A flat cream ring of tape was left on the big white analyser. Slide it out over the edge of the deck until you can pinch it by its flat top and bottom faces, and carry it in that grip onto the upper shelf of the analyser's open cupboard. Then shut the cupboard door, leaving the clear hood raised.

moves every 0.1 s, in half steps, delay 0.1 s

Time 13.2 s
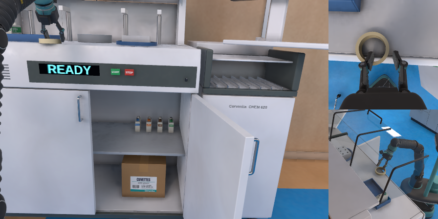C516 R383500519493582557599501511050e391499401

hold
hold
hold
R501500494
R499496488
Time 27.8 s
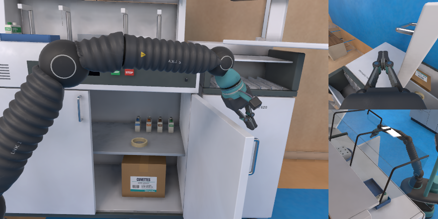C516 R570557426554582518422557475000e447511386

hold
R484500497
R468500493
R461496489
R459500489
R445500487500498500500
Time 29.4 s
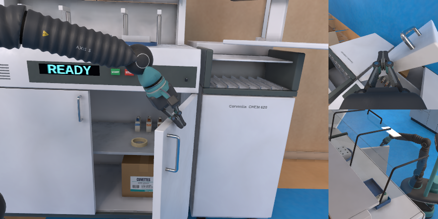C516 R512557425552582524426558465000e396494370

R391498550501476503500
R394498558499474502500
R397498566500472500500
R402500575502470501500
R405500581501468503500
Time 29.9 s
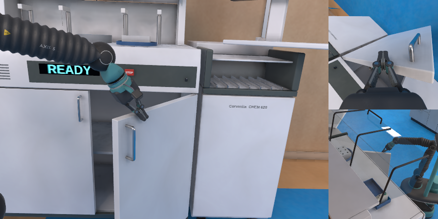C516 R483557439546582535436558450000e381496360

R413500588501466503500
R418500593502468501500
R424510598509470495500
R432518599517470490500
R441528599525472487500
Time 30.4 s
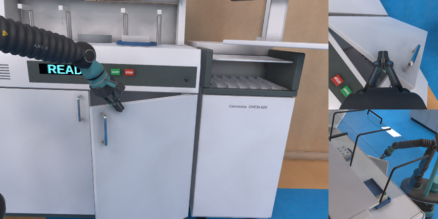C516 R460558462536580548453560435000e384496357

R451530596528476486500
R460528592525482487500
R467522584522484490500
R473516576516486494500
R478510569512490497500
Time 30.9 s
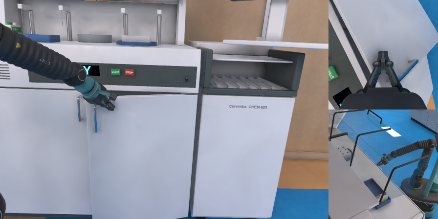C516 R448565486533564569473577442000e390495364

R483506564510492498500
R488506558507492499500
R490504552504494500500
R491502546503494499500
R493500541
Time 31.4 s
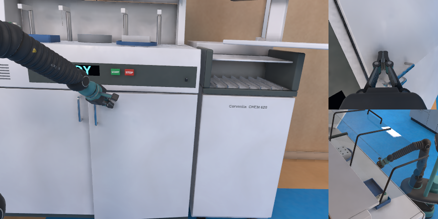C516 R444568502529559576479581446000e395495375

R494500534503496499500
R495500522
hold
R500500500500500500500
hold
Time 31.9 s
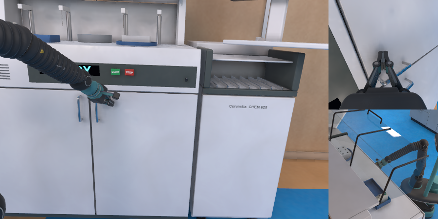C516 R443568509528557577481582446000e397495381

hold
R494488484
R488476468500500500540
R482462451500500500540
R478456440500500500540
R477450433500500500540
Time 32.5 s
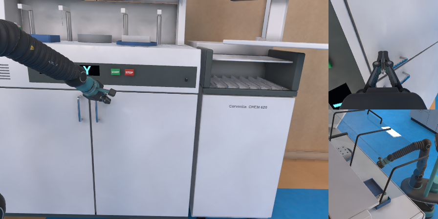C516 R440562501528557577481582446001e394495373

R478454436500500500540
R483462449499500502540
R488474467497500501540
R494486484498500499534
hold
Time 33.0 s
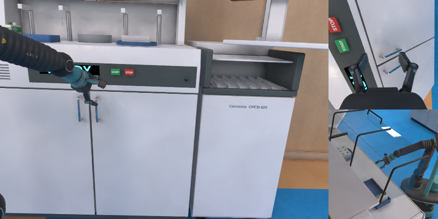C516 R435552488527557577481582446089e388495355

hold
hold
hold
hold
hold
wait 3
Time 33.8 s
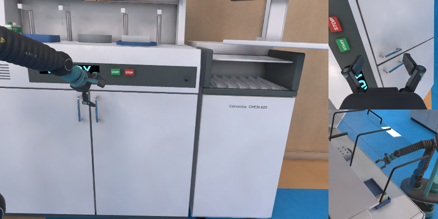C516 R435552488528557577481582446096e388496354

hold
hold
hold
hold
hold
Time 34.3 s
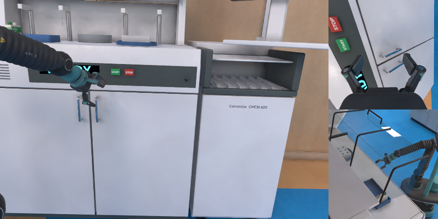C516 R435552488528557577481582446096e388496354

hold
hold
hold
hold
hold
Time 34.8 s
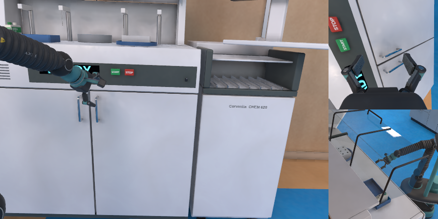C516 R435552488528557577481582446096e388496354

done
